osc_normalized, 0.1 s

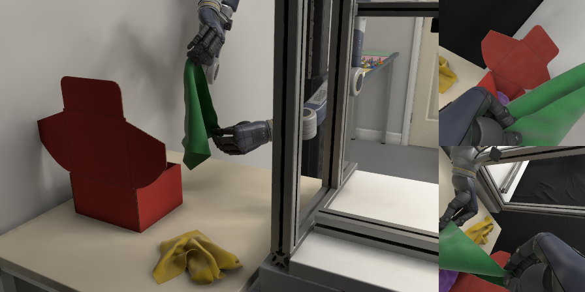R 492 -86 373, 63 -34 -70, 34 93 -14, 0, tips 15 44 123, 21 57 125, 4 56 125, -12 51 122, -27 53 109. L 480 -35 175, 0 -98 -18, -100 0 1, 0, tips 14 -38 126, 21 -50 126, 4 -48 126, -12 -47 122, -28 -49 109. Base. Camera 1452 559 549, -81 -49 -34, -51 86 -3

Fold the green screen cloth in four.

[0.000, 0.000, 0.000, 0.000, 0.000, 0.000, 1.00, 0.000, 0.000, 0.000, 0.000, 0.000, 0.000, 0.000, 0.000, 0.000, 0.000, 0.000, 0.000, 0.000, 0.000, 0.000, 0.000, 0.000, 0.000, 0.000, 0.000, 0.000, 0.99, 0.000, 0.000, 0.000, 0.000, 0.000, 0.000, 0.000, 0.000, 0.000, 0.000, 0.000, 0.000, 0.000, 0.000, 0.000, 0.000, 0.000, 0.000]
